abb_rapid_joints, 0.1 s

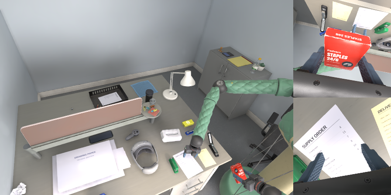R joints 74 19 -105 82 76 -68 -27, 788 38 50, 1 0 -100, -100 -9 -1, 80. L joints 70 83 -99 133 100 -15 -38, 550 261 267, 37 -77 -53, 90 43 0, 70. Torso joints 793. Base. Camera 1187 808 1345, -1 -74 -68, -100 -5 7
T_ROB_R: MoveAbsJ [74.4,18.6,-104.8,82.4,76.1,-68.4,-26.7], vmax, fine, tool0;
T_ROB_R: g_MoveTo 79.8;
T_ROB_L: MoveAbsJ [69.6,82.9,-99.4,133.1,99.8,-15.2,-37.7], vmax, fine, tool0;
T_ROB_L: g_MoveTo 70.1;
Set_torso [793.5];
Set_base [0.0,0.0,0.0];

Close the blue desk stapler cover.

T_ROB_R: MoveAbsJ [75.3,24.4,-104.4,88.1,76.0,-69.0,-15.6], vmax, fine, tool0;
T_ROB_R: g_MoveTo 47.8;
T_ROB_L: MoveAbsJ [69.6,82.9,-99.4,133.1,99.9,-15.2,-37.8], vmax, fine, tool0;
T_ROB_L: g_MoveTo 64.7;
